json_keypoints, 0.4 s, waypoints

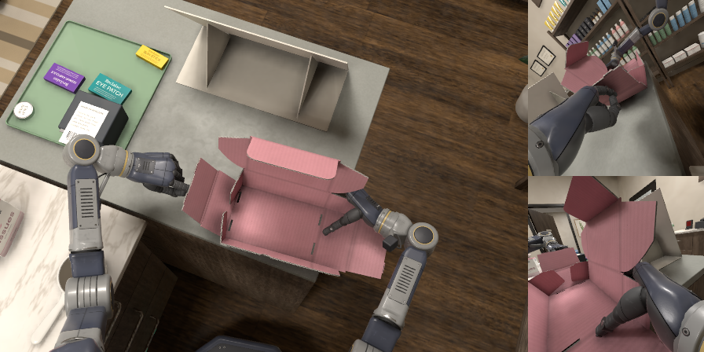R 557 -131 921, -16 84 -51, 83 39 39, 96, tips 18 -15 122, 21 98 126, 4 107 126, -13 107 122, -28 105 102. L 523 205 951, 4 -37 -93, -9 92 -37, 0, tips 32 -78 94, 29 -109 122, 5 -40 64, -10 -38 59, -22 -38 55. Base. Camera 190 -58 2096, 33 6 -94, 19 -98 0
{"right": {"points": [575.7, -232.7, 982.4, 508.5, -154.2, 898.2, 605.3, -108.8, 943.3], "thumb": [18.0, -14.6, 122.2], "index": [20.7, 97.8, 125.7], "middle": [4.4, 106.5, 125.6], "ring": [-12.6, 106.9, 121.9], "little": [-28.2, 104.5, 102.1]}, "left": {"points": [518.8, 249.1, 1062.5, 522.4, 214.0, 947.4, 524.2, 195.5, 954.8], "thumb": [32.3, -78.0, 94.3], "index": [28.6, -108.5, 121.9], "middle": [5.3, -40.0, 63.8], "ring": [-9.8, -37.5, 59.1], "little": [-22.3, -37.6, 54.8]}, "base": [0.0, 0.0, 0.000]}

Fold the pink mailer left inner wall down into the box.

{"right": {"points": [574.1, -232.5, 973.2, 509.5, -154.2, 886.8, 604.3, -108.3, 935.4], "thumb": [-6.9, -17.7, 116.3], "index": [20.6, 104.7, 125.0], "middle": [4.4, 106.7, 125.6], "ring": [-12.6, 106.0, 121.5], "little": [-27.7, 104.0, 102.8]}, "left": {"points": [520.1, 248.8, 1062.2, 523.5, 213.0, 947.3, 525.2, 194.6, 954.8], "thumb": [32.3, -77.3, 94.6], "index": [29.1, -110.9, 120.6], "middle": [5.3, -40.1, 64.6], "ring": [-9.8, -37.5, 59.0], "little": [-21.9, -37.2, 55.1]}, "base": [0.2, 0.0, 0.000]}
